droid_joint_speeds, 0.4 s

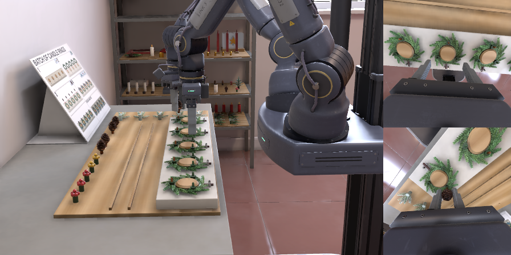R joints 26 35 37 113 -52 54 -97, 416 -199 89, 0 0 -100, 62 78 0, 26. L joints -31 34 -5 116 -23 42 45, 373 60 101, 0 0 -100, -1 -100 0, 80. Torso joints 451. Base. Camera 373 1280 459, 0 -96 -29, -100 0 -2

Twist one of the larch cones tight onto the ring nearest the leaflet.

[-0.01, 0.06, -0.05, 0.00, -0.07, -0.05, 0.03, 0.82, 0.00, 0.00, 0.00, 0.00, 0.00, 0.00, 0.00, 0.27, 0.000, 0.000, 0.000, 0.000]
